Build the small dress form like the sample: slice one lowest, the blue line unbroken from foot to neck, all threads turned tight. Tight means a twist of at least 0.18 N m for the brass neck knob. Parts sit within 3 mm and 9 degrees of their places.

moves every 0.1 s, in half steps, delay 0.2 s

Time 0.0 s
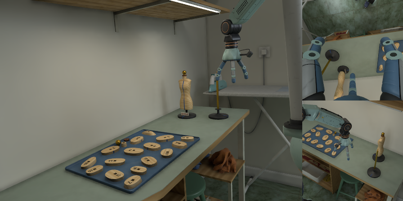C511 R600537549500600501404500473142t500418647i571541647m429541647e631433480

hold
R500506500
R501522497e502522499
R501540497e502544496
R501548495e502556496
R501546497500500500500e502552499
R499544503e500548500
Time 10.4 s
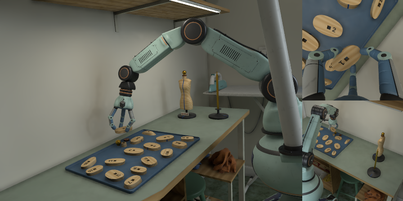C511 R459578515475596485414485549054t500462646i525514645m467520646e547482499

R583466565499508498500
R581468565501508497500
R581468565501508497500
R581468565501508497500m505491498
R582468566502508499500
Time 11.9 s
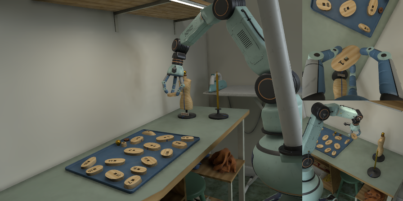C511 R526550571473596491427486567055t500462647i525514645m467520646e585458508

R576466569500510500500
R575466570502508499500
R575464570502508499500
R575464570500508500500
R575464570500508500500
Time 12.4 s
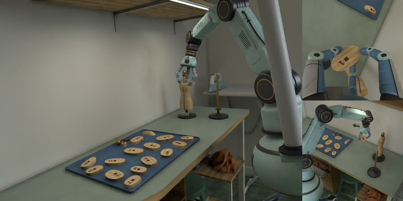C511 R545542588472596493432486572055t500462647i525514645m467520646e591459514

R574464568499508498500
R575462570500508500500
R575462570502508499500
R577460567502508499500
R580462560500508500500
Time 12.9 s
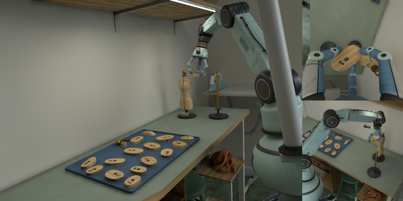C511 R568530610472596495439486578055t500462647i525514645m467520646e597465526

R586466550500506500500
R588478526500506500500
R582492499500506500500
R560498489
R535502489
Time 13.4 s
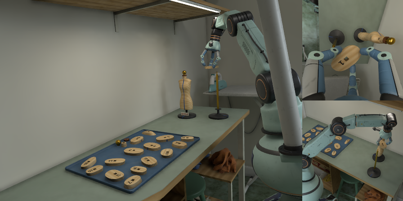C511 R589522622472596497443486581055t500462647i525514645m467520646e607473538

R516502496
hold
hold
hold
R486508480499502498500t500506499i501501500m505493499
R476516463499504498500t500505499i502501500m504494499
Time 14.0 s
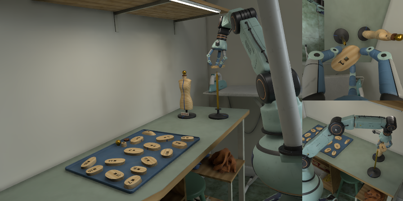C511 R598522620472596497445486582055t500462647i525514645m467520646e611471536

R478514466
R489510481i502501501m504495499
R496514493t500504499
R500518500m503495499
R500522500i501501500
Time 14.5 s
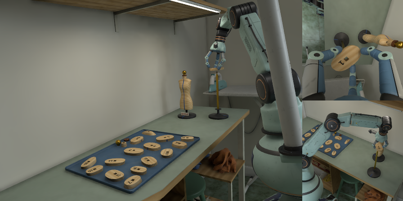C511 R594525614472596497446487583056t500462647i527515645m466520647e608465529

R500526500t500503500m502496500
R500524500t500501500m501499500
R500518500499500498500t500499500m499501500
R495512499501498486500t500497500i502501500m498502500
R492508498504496470500t500495500i504502500m496502500
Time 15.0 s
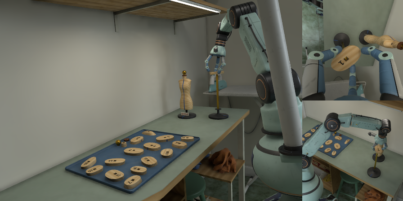C511 R594531614472596497446487583058t500461647i529517646m465520647e607465529

R489508497505494465500t500494500i509505501m495502500
R489510497505494465500t500497500m498501500
R492512498505494465500
R492512498505492465500i503502500
R492514498505492465500
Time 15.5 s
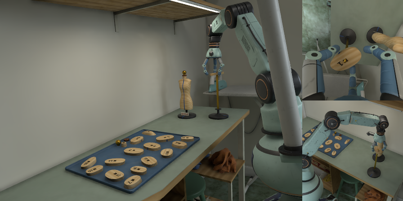C511 R593535613496600500441498581071t500455647i535520646m461522647e601465527

R492518498505494465500t500506500i496498500m505497500
R492520498503494466500t500510500m509494500
R494520497504494468500t500505500m505497500
R496514498504498479500t500506500i496497500m505497500
R499508498501496495500i496497500
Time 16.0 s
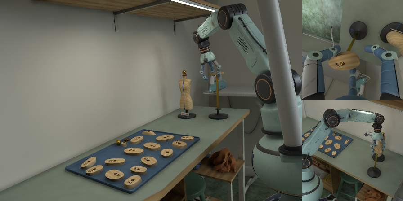C511 R591539613529596505438515577065t500460647i536521647m465520647e593466526

R502504496500484500500t500502499i499499499m502499499
R502500492500470500500t500504499i496498499m505497498
R501498490500464500500t500501500i498499500m501499500
R503500489500464500500t500500501
R504500491500462500500
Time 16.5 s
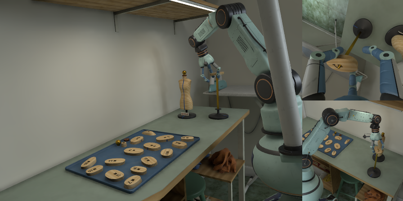C511 R592541612536592512430519569053t500466646i531518646m470517646e592464523

R505500493498462501500t500499500
R507500492498464501500
R507500492500464500500
R507500492500462500500
R505500493500466500500
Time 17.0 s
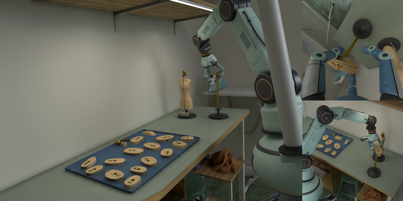C511 R593541610530593523410519540052t500466647i530517646m470517647e594458515

R504510495500480500500
R502526499
R501552502
R500572500
R500580500
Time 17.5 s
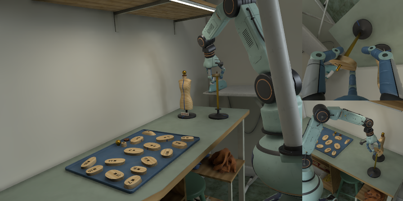C511 R594544609524592530403519517052t500466647i530517646m470517647e596456510

R500582500
R499584498
R499582498
R500582500
R500580500
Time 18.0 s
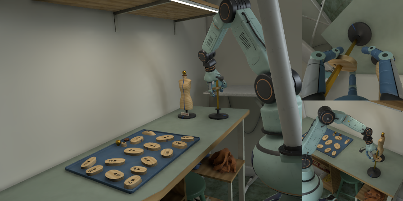C511 R594565609524593529404519518052t500466647i530517646m470517647e593461519

R500582500
R500578500501498502500t500494500i505503500m495503500
R500556500t500489500i508505500m492505500
R499530498
R499512498500500500500t500496500
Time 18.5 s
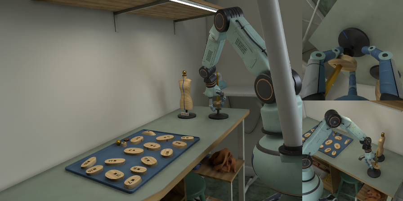C511 R594588609524593530403519518054t500465647i530517646m470517647e591469529

R500506500
hold
hold
hold
R496494493
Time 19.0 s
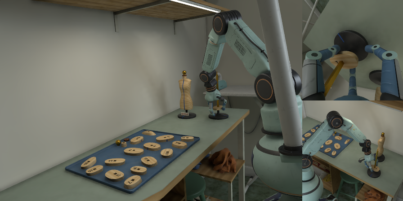C511 R594592609523593530403519517070t500456647i537522646m463521647e590471531

R489486485
R479474475
R469464462t500497500i503502500m497502500
R454464448499506503500
R439468438500510507500
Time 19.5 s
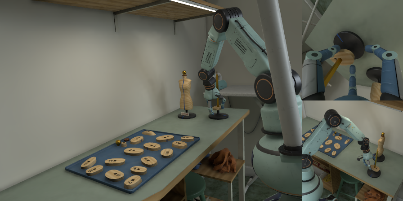C511 R590588605523593530403519517071t500456647i537522646m463522647e589469528

R430480434501514511500
R426490432501518513500
R424498431499520514500
R422502432500520516500
R422504432500520516500
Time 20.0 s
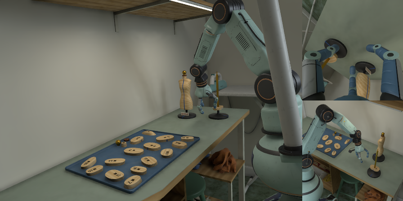C511 R574582589519594529405511528077t500454647i540523646m460523647e586461515

R425504432498522517500
R425506432497524518500
R422506432497524518500
R422502432497524518500
R424500431497524518500
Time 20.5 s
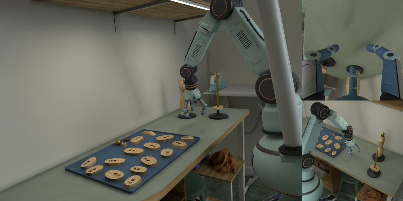C511 R551583567510596525413496549077t500454647i540523646m460523647e582459507

R424496431497524518500
R424494431497526518500
R424492431494526517500
R424490431494526517500
R422488432494526517500
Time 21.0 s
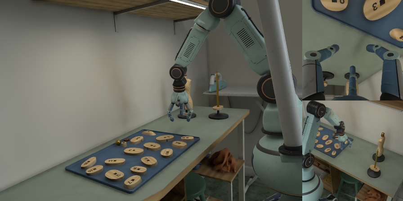C511 R529582548500598521429485569077t500454647i540523646m460523647e578458500

R422486432494526517500
R425488432494524517500
R425488432493524516500
R425490432493524516500
R421492430491524517500
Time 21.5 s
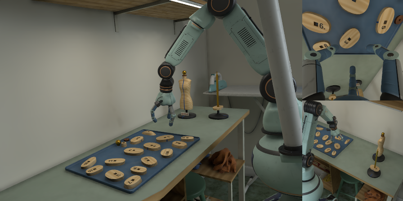C511 R508579529489598517450480584077t500454647i540523646m460523647e574458494

R421494430490522515500
R424498431492520514500
R425506432493520511500
R425510432491520512500
R433522439493516511500
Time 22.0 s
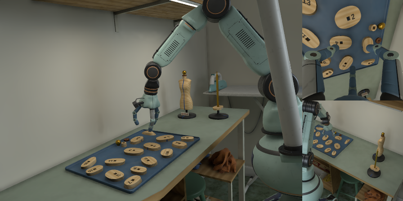C511 R487577509480597513473481594077t500454647i540523646m460523647e567461489

R443530449494514510500
R462528466495510507500
R479522480496506505500
R493512492
hold
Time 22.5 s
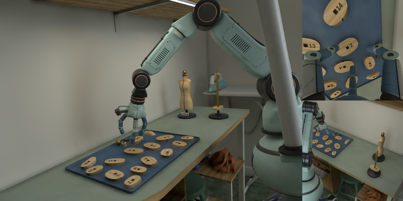C511 R472583495474596511487485598077t500454647i540523646m460523647e556468485

hold
hold
hold
R489524504
R480548509
R482554508
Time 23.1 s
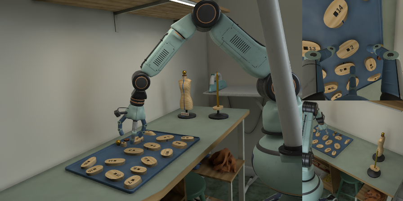C511 R471584495474596510488486598077t500454647i540523646m460523647e555469485

R490544506
R497534502
R500524500
R500514500
R501506502
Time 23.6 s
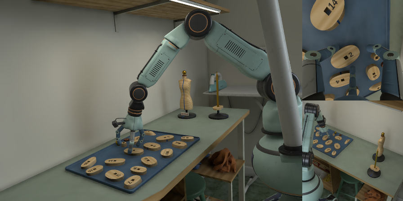C511 R467596496474596510488486598077t500454647i540523646m460523647e547477486

hold
hold
Rt500506500i495497500m505497500
Rt500512500i490494500m510494500
Rt500512500i490494500m510494500
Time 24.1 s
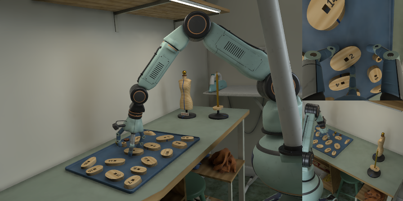C511 R467598496474596510488486598077t500454647i540523646m460523647e546478486

Rt500504500i497498500m503498500
Rt500502499i499499499m504496498
Rt500503498i498499498m506493497
Rt500504498i497498499
Rt500509498i495497499m507493498
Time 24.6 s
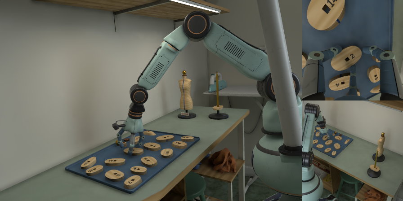C511 R467598496474596510488486598062t500460647i532518646m466522647e546478486

Rm506493499
hold
hold
R500486500t500507499m507491498
R501468502
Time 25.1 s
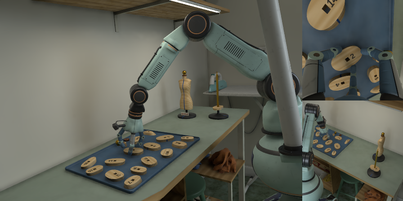C511 R467598496474596510488486598057t500462646i527516645m466522647e546478486

R516446512500502500500
R534432527500504500500
R553432544499508498500
R566442555499514498500
R570452559499516498500
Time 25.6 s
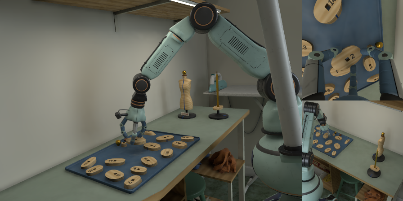C511 R473585501474596511490486598057t500462647i527515645m466522647e553471487

R573454560498516497500
R576456560498516497500m506490498
R577460562499518498500
R577462562501518497500
R577462562500518496500
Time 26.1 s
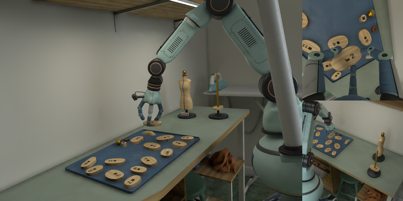C511 R493572517476596513504488599057t500461647i527515645m466522647e571459490

R577462562498518497500
R577464562499520498500
R580464563501520497500
R580464563501520497500
R579466561501520497500
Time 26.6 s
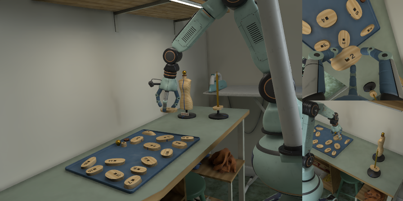C511 R515562535480597516522489597057t500461647i527515645m466521647e587451490

R579466561501522497500
R577466562501522497500
R579466561501522497500
R579464561501520497500
R579462561502520499500
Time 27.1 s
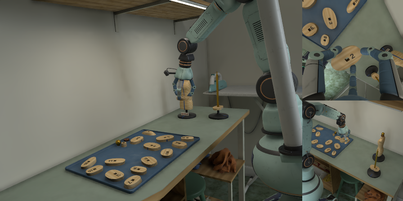C511 R534553550484597519539489592057t500461647i527515645m466521647e597448486

R579464558502522499500
R580464560501522497500
R579464561502520499500
R580464560503520498500
R580464560503520498500
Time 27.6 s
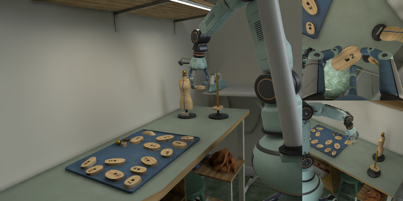C511 R559542569489597522557488581057t500461647i527515645m466521647e601447484

R580464560502520499500
R580462560502520499500
R579462558503518498500
R578460559503518498500
R577458562502518499500
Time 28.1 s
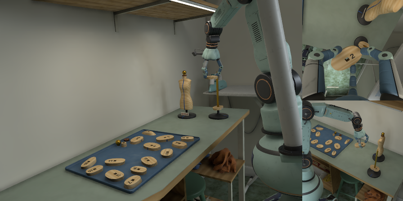C511 R581532585493597525571487569057t500461647i527515645m466521647e601447487

R570458566502516499500
R561462571502516499500
R546480577503514501500
R530500577504512500500
R519510558503508498500
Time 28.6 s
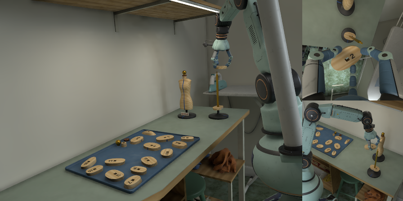C511 R600521604497596527581487557057t500461647i527515645m466521647e602450499

R512510533502504499500
R505504513
R502500503
hold
hold
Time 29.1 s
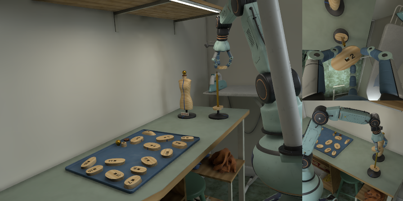C511 R604522615499596528584486552057t500461647i527515645m466521647e604454511

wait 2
R500502500e500490500
Re499480503
Re500474504
Re500472504
Re500468504
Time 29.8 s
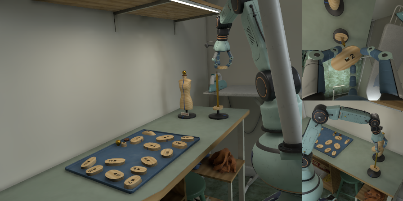C511 R604523615499596529584486552057t500461647i527515645m466521647e604452511

Re500464507
Re500460509
Re500458509
Re500460509
Re501462511
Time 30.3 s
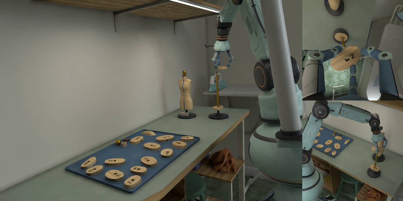C511 R605523615499596529584486552057t500461647i527515645m466521647e604443512

Re501466511
R499500498e500472509
R499498498e500480504
Re500488504
hold
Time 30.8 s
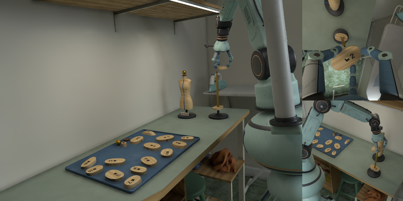C511 R604523615499596529584486552057t500461647i527515645m466521647e604433515

hold
hold
hold
hold
R478504510498502501500m505491498
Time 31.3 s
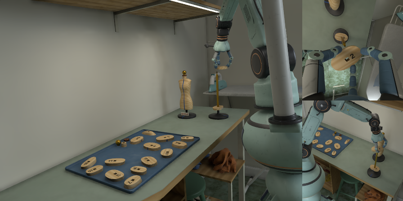C511 R604523615499596529584486552057t500461647i527515645m466521647e604432516

R461508520497502502500t500506499i501501501m505492499
R464510518i502501501m504493499
R480508509t500505499
R492512502i502501500
R498516501m505494499
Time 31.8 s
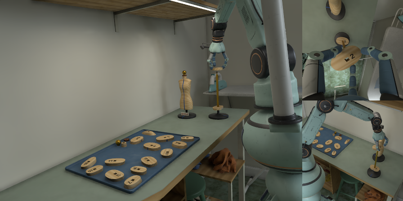C511 R598525618498596527585487552059t500461647i528516646m465521647e602434519

R500522500
R500526500t500503499m503495499
R500522500t500501500m501498500
R500518500497500499500t500499500m499500500
R500512504486500499500t500497500i502501500m497502500
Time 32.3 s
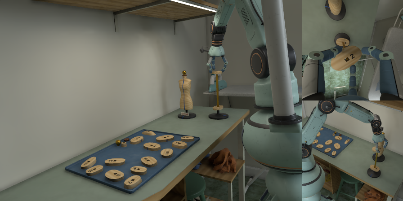C511 R597530618498596527585487552060t500461647i529517645m465521647e602435521

R500508509471500498500t500495500i504503500m496503500
R500510512467500498500t500493500i509505501m494503500
R500512512467500498500t500496500m498500500
R500512509465500499500i506503501
R500514509465500499500
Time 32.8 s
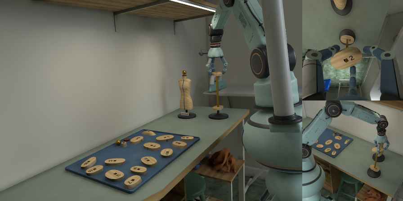C511 R597533619500600507584497553072t500454647i535520646m460524647e602442531

R500518509465498499500t500501500i502501500
R500520509465498499500t500505500i496498500m505497500
R500522509467500498500m509495500
R500522507468500497500t500505500m505497500
R499516503478500499500t500506500i496497500m505497500
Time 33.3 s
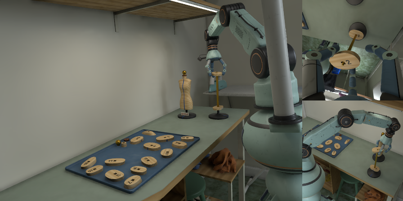C511 R598538621501596474584513553071t500456647i537522647m462522647e602461550

R500510500493502500500t500502499i499499499m502499499
R505502497500516500500t500504499i496497499m505497499
R508500498500530500500t500502500i498499500m501499500
R512500500500536500500t500504500i497498500m503498500
R512502500500538500500i497499500m503498500
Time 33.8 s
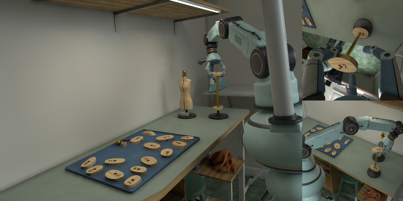C511 R598541621499593462588519543058t500462646i533518646m469518646e603475558

R511500499500538500500t500501500i500500501m499500500
R510498497500538500500t500499500
R510498497500538500500i501501500
R509500495500536500500m499501500
R509500495502536499500
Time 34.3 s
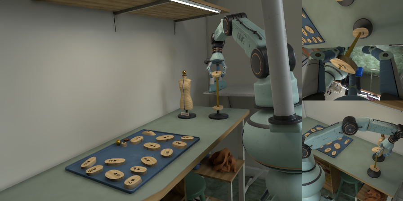C511 R601541620486592465598519509055t500464646i531518647m469517647e608472557

R509502495502534499500
R505510497500522500500
R502526499
R500548500
R500566500
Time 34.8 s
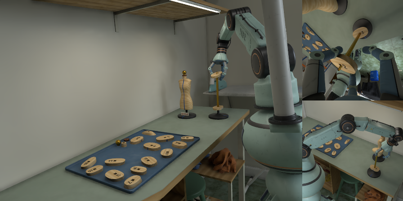C511 R602543619477593470597518482056t500464646i531518646m469518647e611466554

R500576500
R500578500
R500578500
R500576500
R500574500
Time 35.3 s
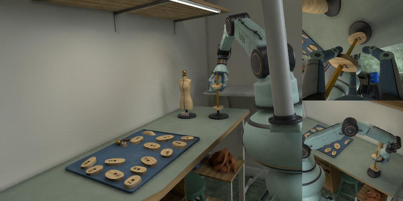C511 R602562620477592470597518483057t500464646i531518646m469518647e611472557

R500576500
R500576500
R500572500t500494500i506503500m494503500
R498552501t500490500i508504500m492504500
R498528501t500492500
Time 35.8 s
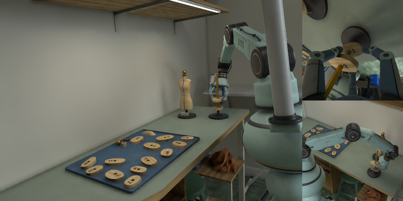C511 R602583620477592470597519483057t500463646i531518646m469518647e612483562

R499514498
hold
R500502500
hold
hold
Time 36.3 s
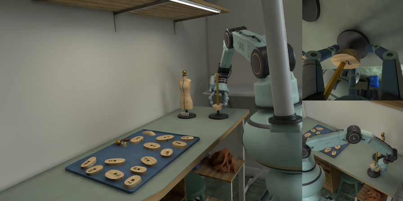C511 R602589619477593470597519483073t500455646i539522646m461522647e611487564

hold
R507492508
R513484515
R525470527
R538460534501498502500t500498500i502502500m498501500
R563460505506486506500
R581466465510472510500
